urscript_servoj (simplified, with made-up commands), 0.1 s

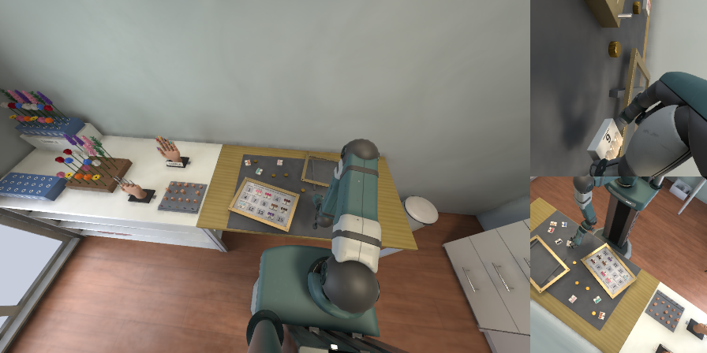R joints 11 74 123 -72 -58, 491 -102 56, 38 -59 -71, 85 53 0, 25, tips 15 19 125, 15 74 126, 6 45 63. Torso joints 807. Base. Camera 11 180 967, 56 6 -83, 11 -99 0
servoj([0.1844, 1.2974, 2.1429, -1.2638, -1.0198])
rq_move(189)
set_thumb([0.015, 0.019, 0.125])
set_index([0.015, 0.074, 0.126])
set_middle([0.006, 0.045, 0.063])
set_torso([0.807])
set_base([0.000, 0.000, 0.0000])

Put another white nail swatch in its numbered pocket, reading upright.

servoj([0.0527, 1.2364, 2.2082, -1.2468, -0.9883])
rq_move(228)
set_thumb([0.015, 0.025, 0.124])
set_index([0.016, 0.066, 0.125])
set_middle([0.006, 0.045, 0.064])
set_base([0.000, 0.000, -0.0002])
